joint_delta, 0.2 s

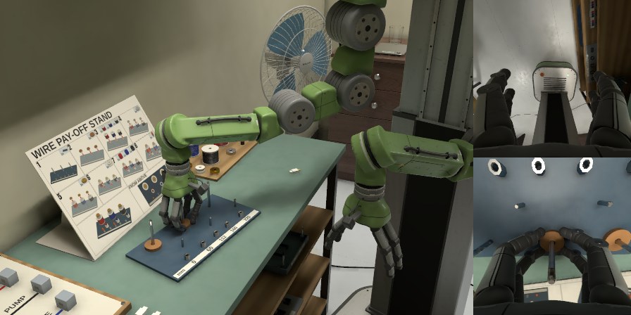R joints 27 1 65 30 40 -118 7, 510 -414 25, 0 0 -100, 99 11 0, 21, tips 18 -18 146, 18 19 146, -18 21 146, -18 -20 146. L joints -28 -37 84 62 127 139 -115, 387 35 71, 0 0 -100, 0 -100 0, 126, tips 18 74 147, 18 -74 147, -18 -74 147, -18 74 147. Torso joints 678. Base. Camera 1205 431 748, -65 -61 -45, -67 74 -3

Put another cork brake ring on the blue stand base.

R501496501503499502499485t500504499i501496499m501495499r501504499 L500501500499500500500500 B500500500
